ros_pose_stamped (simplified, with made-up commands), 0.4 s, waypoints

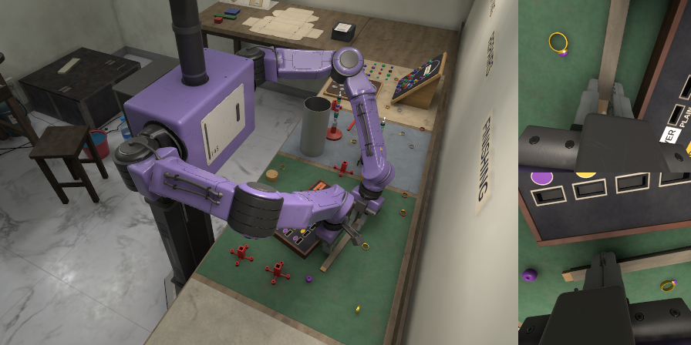R 468 2 29, 5 0 -100, 21 98 1, 5. L 514 138 17, -5 -25 -97, -98 20 0, 19. Base. Camera 563 -606 930, -34 62 -70, 88 47 -1
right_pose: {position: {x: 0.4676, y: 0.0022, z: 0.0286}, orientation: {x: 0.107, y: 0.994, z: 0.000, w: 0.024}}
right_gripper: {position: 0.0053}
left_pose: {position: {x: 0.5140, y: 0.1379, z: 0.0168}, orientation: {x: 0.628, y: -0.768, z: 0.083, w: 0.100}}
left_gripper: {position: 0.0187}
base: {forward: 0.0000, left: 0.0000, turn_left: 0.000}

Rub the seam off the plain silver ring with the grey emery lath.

right_pose: {position: {x: 0.4733, y: 0.0390, z: 0.0299}, orientation: {x: 0.106, y: 0.993, z: -0.005, w: 0.059}}
right_gripper: {position: 0.0000}
left_pose: {position: {x: 0.5126, y: 0.1389, z: 0.0164}, orientation: {x: 0.621, y: -0.773, z: 0.080, w: 0.101}}
left_gripper: {position: 0.0000}
